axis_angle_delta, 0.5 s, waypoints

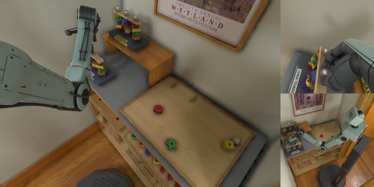R 638 276 177, 2 2 -100, 68 73 3, 18, tips 19 38 148, 30 75 149, 8 75 149, -13 50 69. Base. Camera 55 -283 678, 59 25 -76, 39 -92 0

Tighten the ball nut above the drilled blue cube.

position: 0.0 0.1 0.0; rotation: -0.01 -0.01 -1.00 41.5; gripper: 0.3; thumb: 0.2 1.1 -0.3; index: -0.1 -0.7 -0.2; middle: 0.0 -0.5 -0.2; ring: -0.1 0.2 -0.2
base: 0.0 0.0 0.0
